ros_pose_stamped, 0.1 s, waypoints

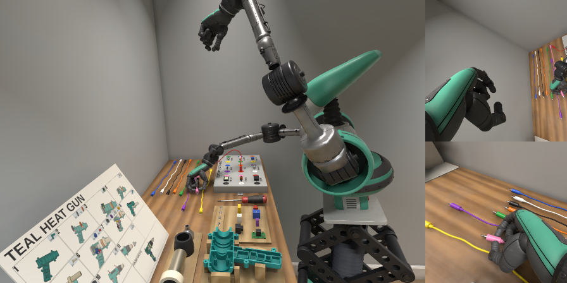R 601 72 5, -21 44 -87, 91 42 -1, 1, tips 18 34 106, 19 56 108, 6 44 67, -9 40 60, -21 39 54. L 478 136 597, 34 20 -92, -72 68 -12, 11, tips 18 -28 106, 18 -65 108, 6 -43 75, -10 -40 66, -21 -39 60. Base. Camera 126 1005 536, 37 -89 -27, -93 -37 -5
right_pose: {position: {x: 0.6008, y: 0.0724, z: 0.0045}, orientation: {x: -0.521, y: -0.816, z: -0.131, w: 0.215}}
right_gripper: {position: 0.0007}
right_thumb: {thumb_x: 0.0175, thumb_y: 0.0342, thumb_z: 0.1062}
right_index: {index_x: 0.0185, index_y: 0.0561, index_z: 0.1079}
right_middle: {middle_x: 0.0062, middle_y: 0.0436, middle_z: 0.0675}
right_ring: {ring_x: -0.0094, ring_y: 0.0399, ring_z: 0.0601}
right_little: {little_x: -0.0209, little_y: 0.0393, little_z: 0.0538}
left_pose: {position: {x: 0.4781, y: 0.1364, z: 0.5973}, orientation: {x: -0.400, y: 0.894, z: 0.022, w: 0.199}}
left_gripper: {position: 0.0110}
left_thumb: {thumb_x: 0.0178, thumb_y: -0.0285, thumb_z: 0.1061}
left_index: {index_x: 0.0179, index_y: -0.0655, index_z: 0.1076}
left_middle: {middle_x: 0.0061, middle_y: -0.0434, middle_z: 0.0745}
left_ring: {ring_x: -0.0101, ring_y: -0.0401, ring_z: 0.0659}
left_little: {little_x: -0.0213, little_y: -0.0388, little_z: 0.0596}
base: {forward: 0.0000, left: 0.0000, turn_left: 0.000}

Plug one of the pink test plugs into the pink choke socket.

right_pose: {position: {x: 0.5997, y: 0.0727, z: 0.0269}, orientation: {x: -0.521, y: -0.816, z: -0.131, w: 0.216}}
right_gripper: {position: 0.0000}
right_thumb: {thumb_x: 0.0176, thumb_y: 0.0372, thumb_z: 0.1051}
right_index: {index_x: 0.0190, index_y: 0.0517, index_z: 0.1063}
right_middle: {middle_x: 0.0062, middle_y: 0.0436, middle_z: 0.0654}
right_ring: {ring_x: -0.0099, ring_y: 0.0404, ring_z: 0.0584}
right_little: {little_x: -0.0209, little_y: 0.0402, little_z: 0.0524}
left_pose: {position: {x: 0.4779, y: 0.1359, z: 0.5972}, orientation: {x: -0.400, y: 0.894, z: 0.022, w: 0.199}}
left_thumb: {thumb_x: 0.0175, thumb_y: -0.0289, thumb_z: 0.1057}
left_index: {index_x: 0.0178, index_y: -0.0656, index_z: 0.1076}
left_middle: {middle_x: 0.0061, middle_y: -0.0435, middle_z: 0.0746}
left_ring: {ring_x: -0.0100, ring_y: -0.0402, ring_z: 0.0663}
left_little: {little_x: -0.0210, little_y: -0.0388, little_z: 0.0599}
base: {forward: 0.0000, left: 0.0000, turn_left: 0.001}
